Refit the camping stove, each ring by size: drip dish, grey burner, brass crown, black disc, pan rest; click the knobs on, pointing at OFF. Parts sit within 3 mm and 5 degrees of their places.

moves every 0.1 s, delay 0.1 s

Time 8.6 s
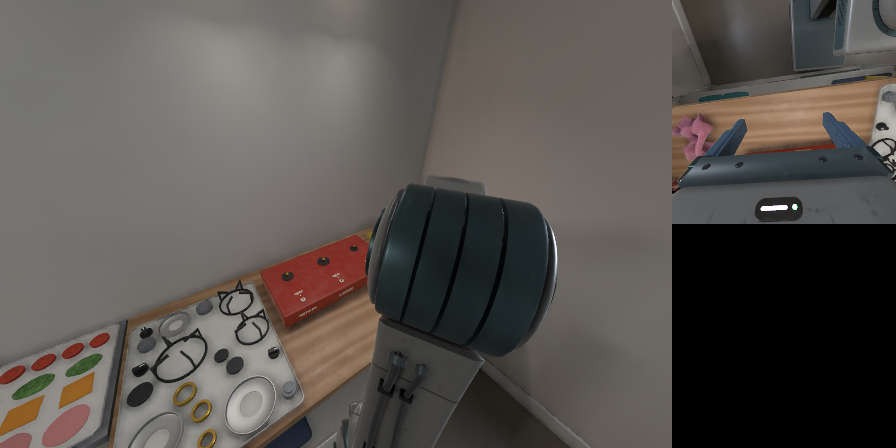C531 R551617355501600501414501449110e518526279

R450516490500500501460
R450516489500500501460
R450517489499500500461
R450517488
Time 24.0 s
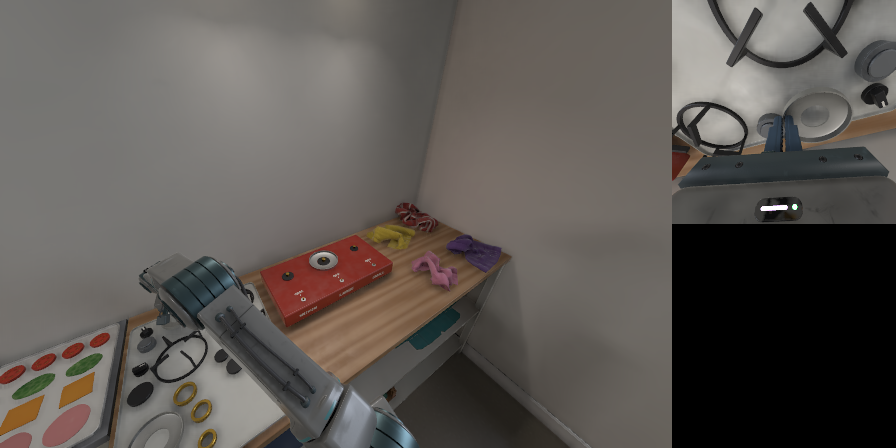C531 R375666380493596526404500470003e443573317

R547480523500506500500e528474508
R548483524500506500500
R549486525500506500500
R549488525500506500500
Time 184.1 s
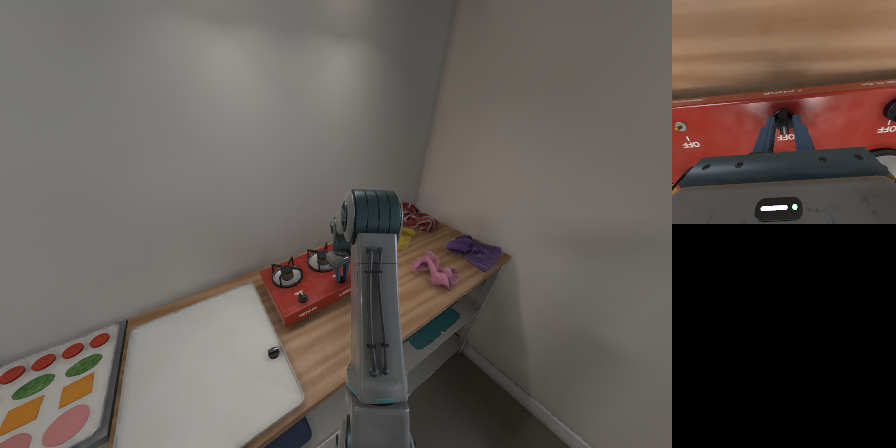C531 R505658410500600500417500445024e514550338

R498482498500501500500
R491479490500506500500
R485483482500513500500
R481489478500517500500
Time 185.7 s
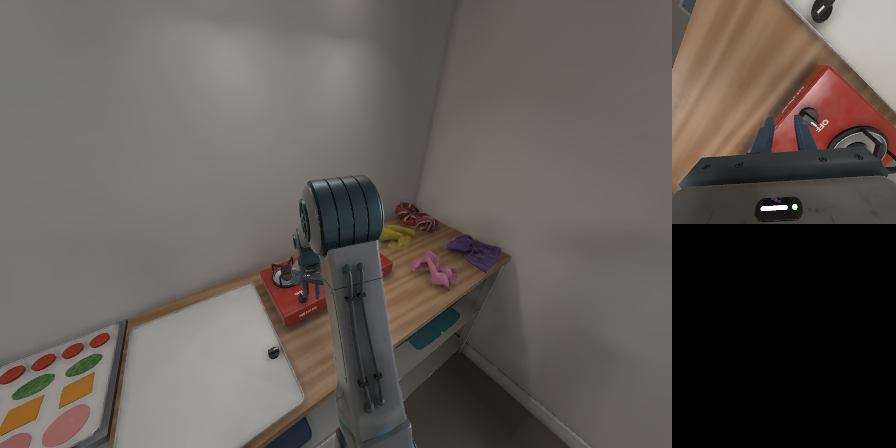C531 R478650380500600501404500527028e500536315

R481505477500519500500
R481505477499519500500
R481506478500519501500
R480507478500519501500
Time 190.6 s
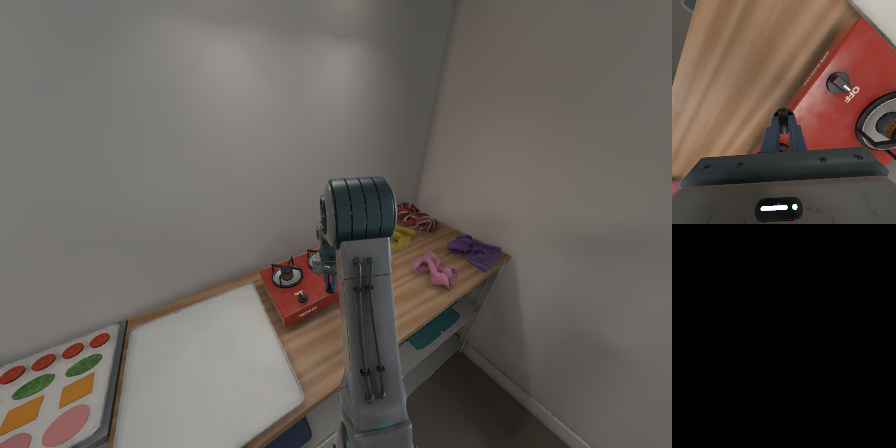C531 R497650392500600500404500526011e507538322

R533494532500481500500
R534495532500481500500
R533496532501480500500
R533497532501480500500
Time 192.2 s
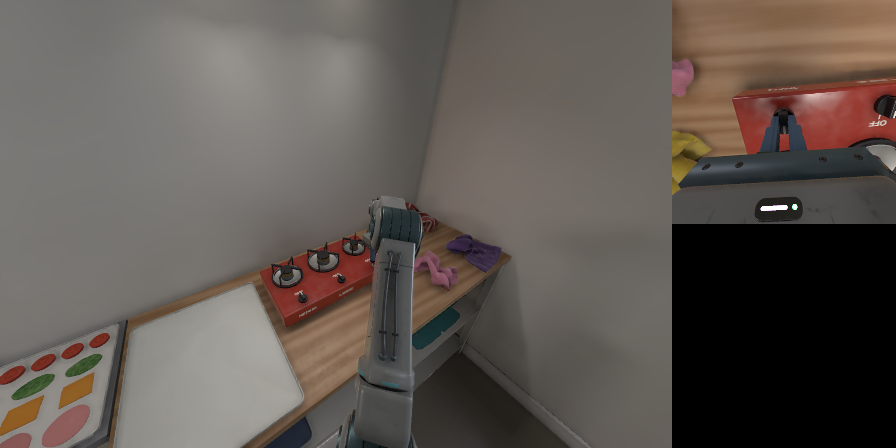C531 R540653433500600501417501445011e530565350

R500504500
R500508500
R500509500
R499507500
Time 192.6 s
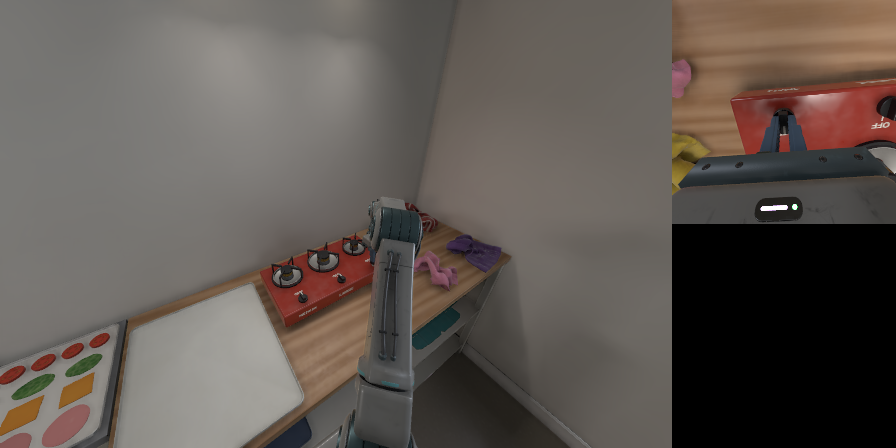C531 R540655433500600501417501445011e530566351

R499506500
R500505500
R500504500
hold
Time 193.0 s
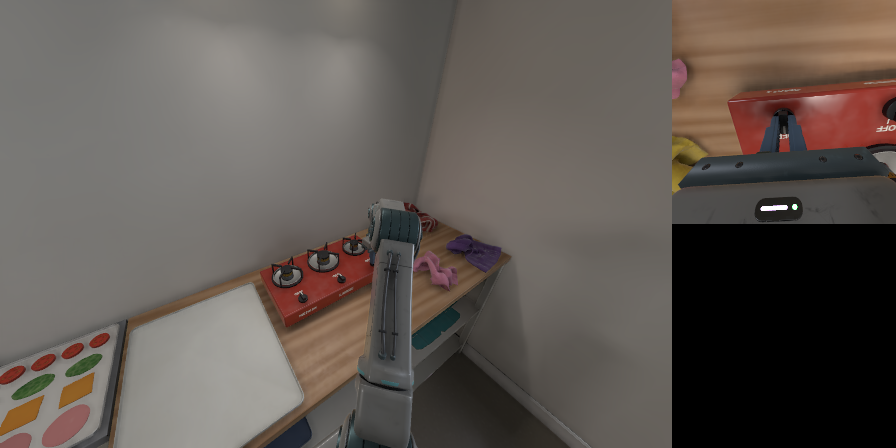C531 R540657433501600501417501445011e530567351

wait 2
R500504500
R500507500
R500511499
R500516499
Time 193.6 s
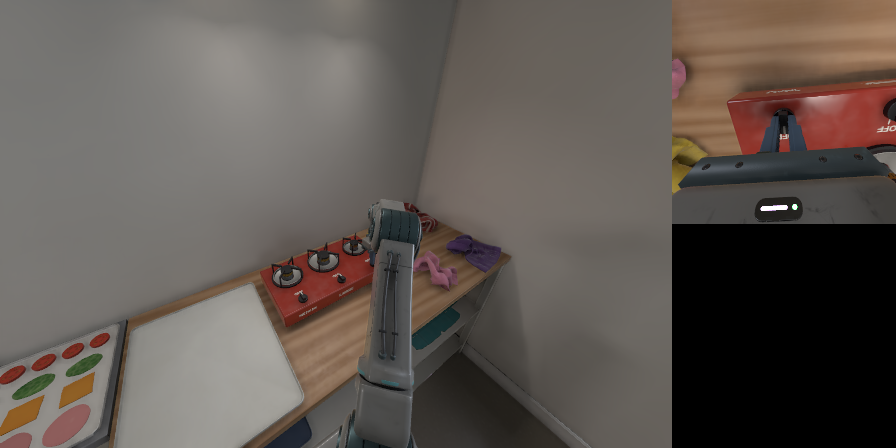C531 R540658434500600501417501445011e531567352

R500519500
R500522500
R500524500498500500500
R499524500
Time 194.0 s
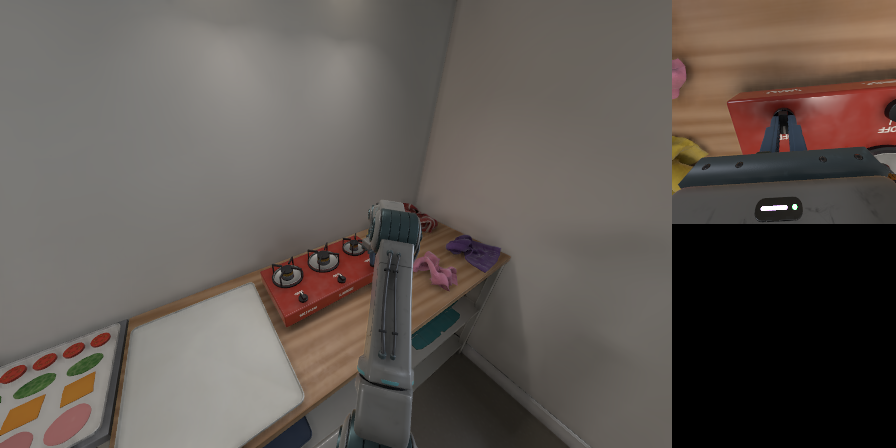C531 R540658434501600502417502445011e531567353

hold
hold
R499517499
R499510499
R499505499
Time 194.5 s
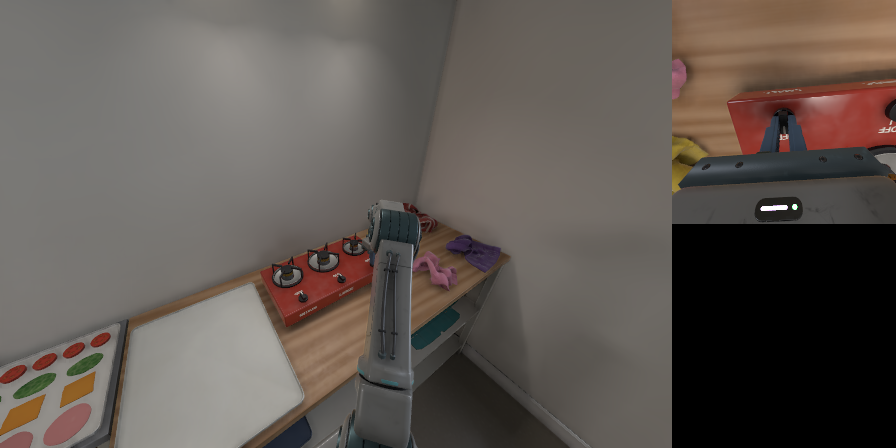C531 R540658434501600502417502445011e530567353

R499501499
R499499499
R499497499
hold
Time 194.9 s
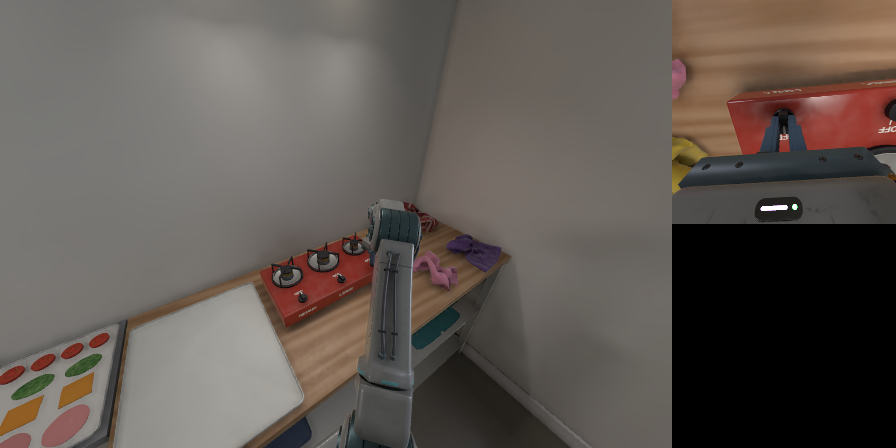C531 R540658433501600501417501445011e530567351

hold
R500499499500500500500
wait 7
R500500500500500500513
hold
hold
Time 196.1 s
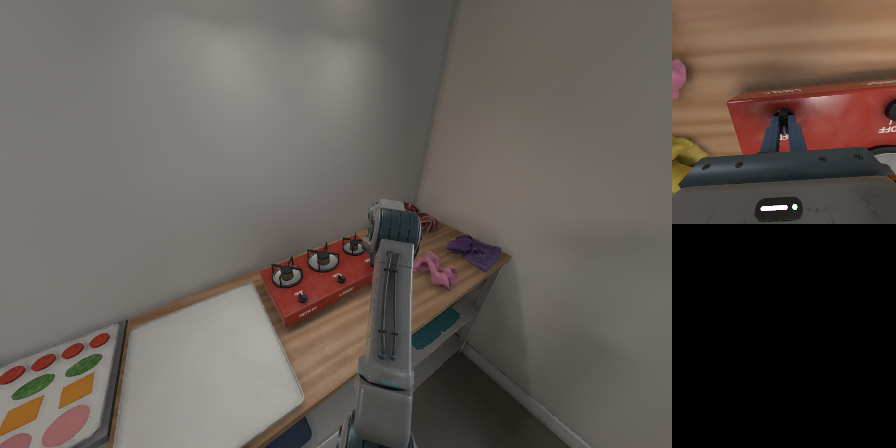C531 R540658433501600501417501445011e530566351

hold
hold
hold
R499490499499500500500
R500479498499500500536
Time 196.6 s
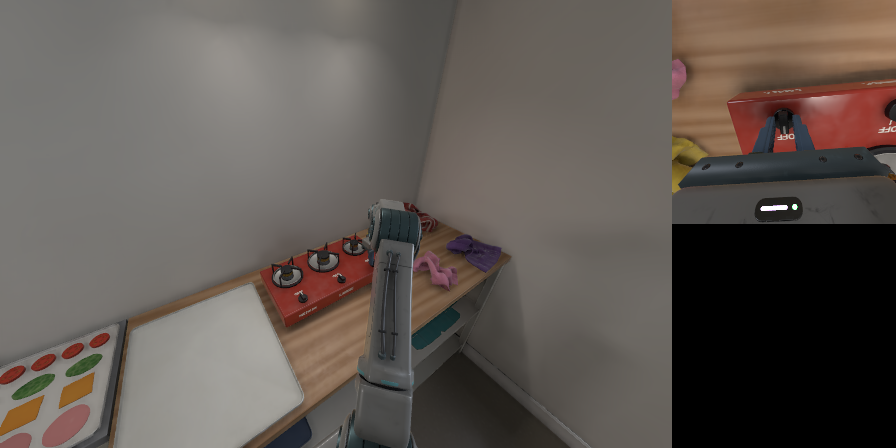C531 R540658433501600501417501445024e530567351

R504466493
R509459486
R514456479
R517457474
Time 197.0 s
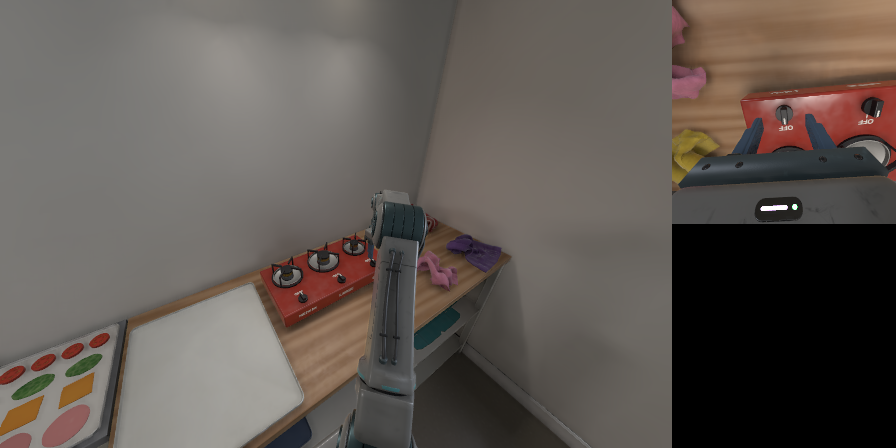C531 R542643429501600501417501445060e530561347

R518463474
R517473475500501501500
R512488481
R508499488
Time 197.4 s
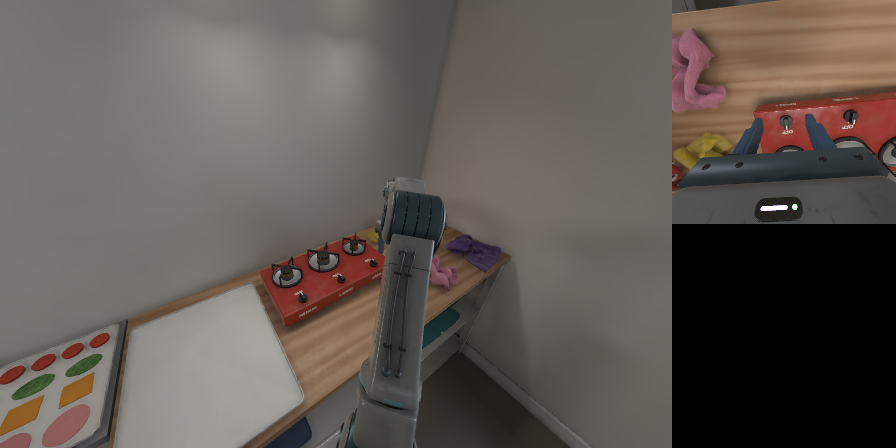C531 R549629419500600501416501446060e532550336

R503503495
hold
R500500499
hold
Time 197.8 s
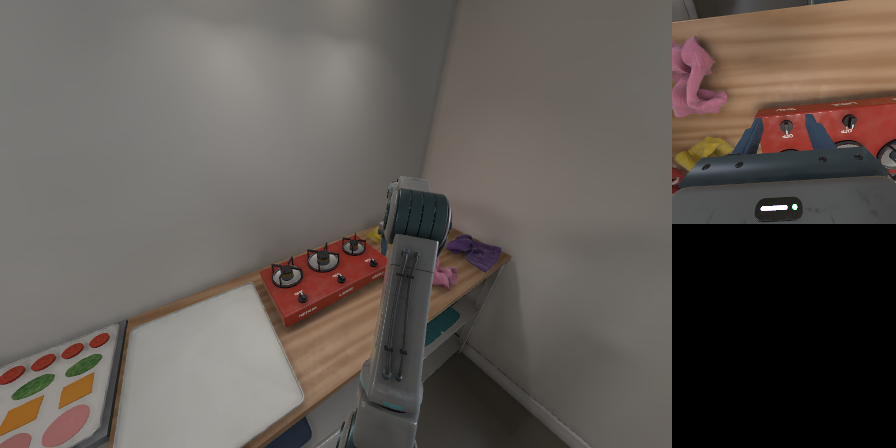C531 R551630417500600501416500446060e533548333

hold
hold
hold
hold
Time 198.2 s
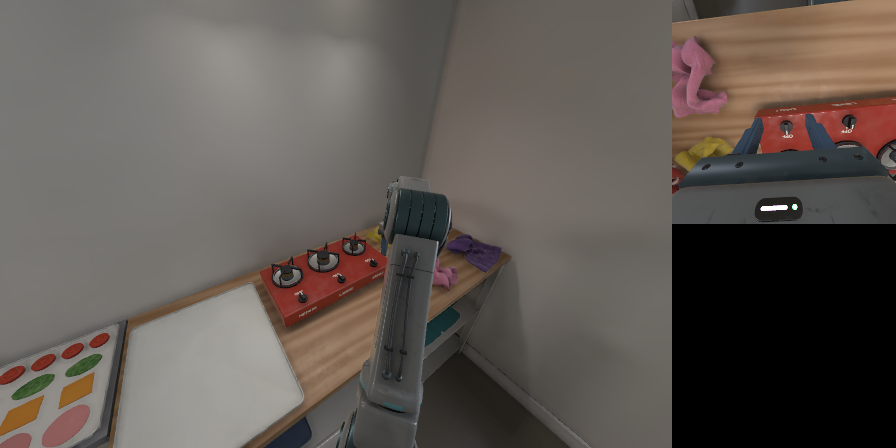C531 R551630416500600501416500446060e533548333

hold
hold
hold
hold
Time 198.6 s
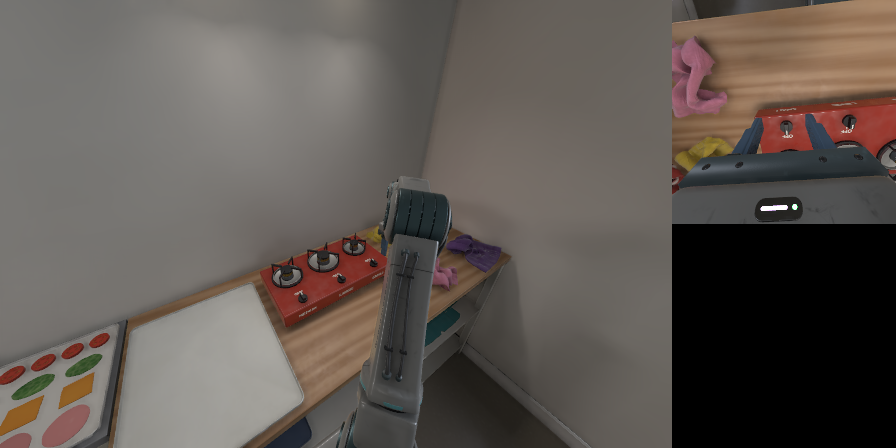C531 R551630416500600501416500446060e533548333

done
